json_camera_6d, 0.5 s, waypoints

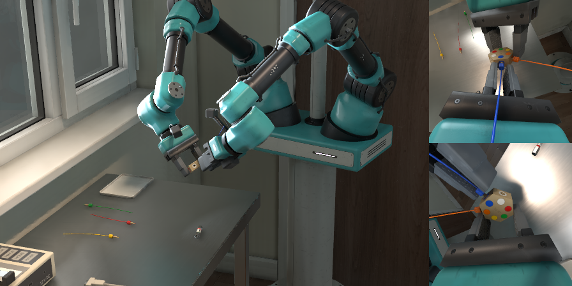R -57 64 1945, 55 83 -7, -80 50 -34, 45. L -19 53 1892, -62 48 63, 71 0 70, 15. Camera 1611, -2 -94 -34
{"right": {"position": [-0.057, 0.064, 1.945], "rotation": [0.250, -0.248, -0.936, -0.797, 0.497, -0.345], "gripper": 0.045}, "left": {"position": [-0.019, 0.053, 1.892], "rotation": [-0.337, -0.879, 0.337, 0.711, -0.003, 0.703], "gripper": 0.015}}

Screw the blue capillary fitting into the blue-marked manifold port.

{"right": {"position": [-0.057, 0.063, 1.945], "rotation": [0.258, -0.251, -0.933, -0.797, 0.490, -0.353], "gripper": 0.035}, "left": {"position": [-0.012, 0.046, 1.903], "rotation": [-0.782, -0.432, -0.449, 0.056, -0.766, 0.640], "gripper": 0.015}}
